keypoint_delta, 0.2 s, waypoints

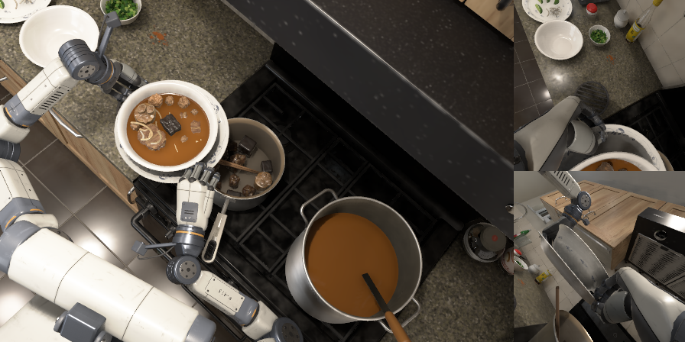R 10 1026 379, 25 52 82, -12 -82 56, 0, tips 16 40 124, 22 53 125, 4 54 124, -13 49 122, -28 51 109. L -114 1024 580, 79 60 -12, 43 -68 -59, 0, tips 15 -40 123, 20 -54 125, 3 -51 124, -14 -50 122, -28 -49 109. Camera 1300, 13 93 35, 99 -14 0

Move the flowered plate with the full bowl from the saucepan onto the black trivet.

R475498509494500501494500501t502535480i497482491m501490495r500500500l500500500 L465497504501500506500500505t502469484i499522489m501510495r504511495l501500500
